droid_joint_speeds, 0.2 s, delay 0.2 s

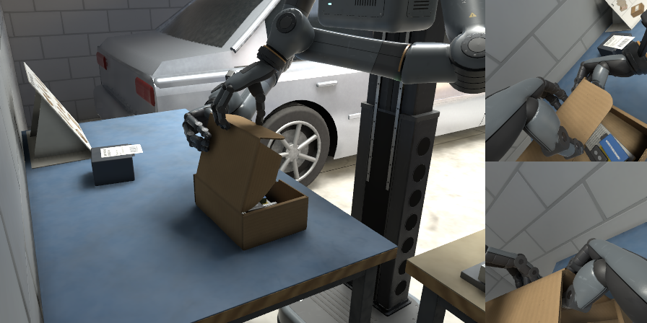R joints 5 23 -39 85 -36 5 136, 557 4 992, 20 94 -28, 98 -21 0, 15, tips 13 18 124, 24 48 124, 6 51 124, -13 50 122. L joints 25 44 -54 123 16 -70 51, 501 56 1036, 3 -1 -100, -93 36 -3, 69, tips 17 -3 123, 28 -92 124, 6 -86 124, -16 -81 121. Torso joints 828. Base. Camera 976 830 1306, -49 -79 -38, -85 53 -1

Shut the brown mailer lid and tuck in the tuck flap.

[0.00, 0.00, 0.00, 0.01, 0.00, 0.00, 0.00, 1.00, 0.003, 0.021, -0.006, 0.000, -0.013, -0.009, 0.000, -0.006, 0.000, 0.000, 0.000, 0.000, 0.00, -0.08, 0.01, -0.07, -0.13, -0.08, 0.15, 0.46, 0.000, -0.013, 0.000, 0.000, 0.005, 0.001, 0.000, 0.005, 0.000, 0.000, 0.000, 0.000, 0.000, 0.000, 0.000, 0.00]
